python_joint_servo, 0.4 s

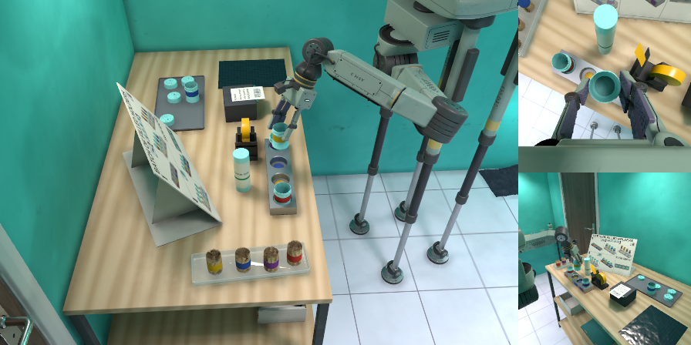R joints -79 97 65 132 91 92 -61, 649 90 172, 44 7 -89, 14 -99 -1, 48. Torso joints 618. Base. Camera 1075 1052 1031, -25 -67 -70, -93 36 -2
arm.servo_j([-1.386, 1.693, 1.131, 2.297, 1.597, 1.601, -1.073])
arm.gripper.move(0.048)
torso.move(0.618)
base.move(0.000, 0.000, 0.000)

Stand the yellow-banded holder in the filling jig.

arm.servo_j([-1.405, 1.632, 1.254, 2.357, 1.718, 1.545, -1.097])
arm.gripper.move(0.039)
